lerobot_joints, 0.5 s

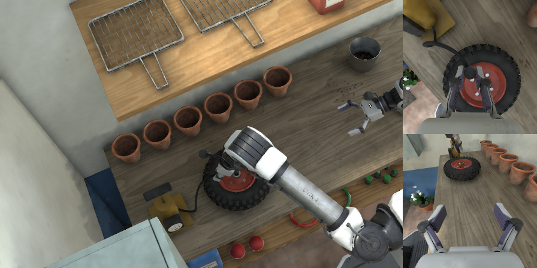R joints 109 -6 102 105 -68 8, 550 -15 159, 19 91 -38, 98 -21 0, 96. L joints 122 26 99 -95 -24 -64, 584 476 134, 25 31 -92, 78 -63 0, 23. Torso joints 745. Camera -211 632 1750, 52 -9 -85, -40 -91 -15
{"right_j1.pos": 109.0, "right_j2.pos": -6.0, "right_j3.pos": 101.9, "right_j4.pos": 104.9, "right_j5.pos": -67.8, "right_j6.pos": 7.5, "right_grip.pos": 100, "left_j1.pos": 122.2, "left_j2.pos": 26.3, "left_j3.pos": 98.9, "left_j4.pos": -94.8, "left_j5.pos": -23.9, "left_j6.pos": -63.8, "left_grip.pos": 24, "t1.pos": 745.2}

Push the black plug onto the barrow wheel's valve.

{"right_j1.pos": 109.1, "right_j2.pos": -5.9, "right_j3.pos": 102.0, "right_j4.pos": 104.9, "right_j5.pos": -67.8, "right_j6.pos": 7.4, "right_grip.pos": 100, "left_j1.pos": 121.2, "left_j2.pos": 15.1, "left_j3.pos": 101.6, "left_j4.pos": -92.6, "left_j5.pos": -21.4, "left_j6.pos": -54.3, "left_grip.pos": 0, "t1.pos": 745.2}
